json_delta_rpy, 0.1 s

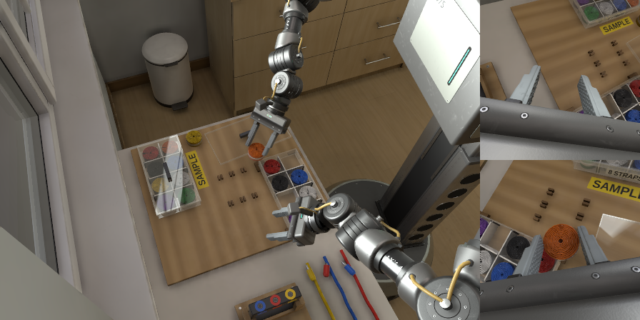R 508 -91 837, 50 51 -70, 71 -70 0, 51. L 518 200 897, 64 -30 -71, -42 -91 0, 56. Base. Camera 676 609 1852, -9 -54 -83, -99 16 0

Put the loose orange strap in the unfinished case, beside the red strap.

{"right": {"position": {"x": -22.2, "y": 3.2, "z": -2.4}, "rotation": {"roll": 0.0, "pitch": 0.0, "yaw": 2.1}, "grip": 0.38}}
